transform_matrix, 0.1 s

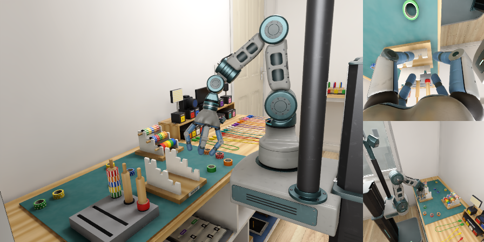R 352 38 926, 6 38 -92, -58 77 28, 67, tips 0 -43 158, 43 0 157, 0 43 157, -42 0 157. Base. Camera -181 799 1294, 61 -75 -26, -78 -62 -7
matrix: -0.813 -0.578 0.063 0.352 -0.516 0.767 0.382 0.038 -0.270 0.278 -0.922 0.926; gripper: 0.067; thumb: 0.000 -0.043 0.158; index: 0.043 0.000 0.157; middle: 0.000 0.043 0.157; ring: -0.042 0.000 0.157
base: 0.000 0.000 0.000

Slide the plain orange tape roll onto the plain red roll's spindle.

matrix: -0.827 -0.558 0.072 0.349 -0.499 0.786 0.364 -0.015 -0.259 0.266 -0.928 0.912; gripper: 0.066; middle: 0.000 0.042 0.157
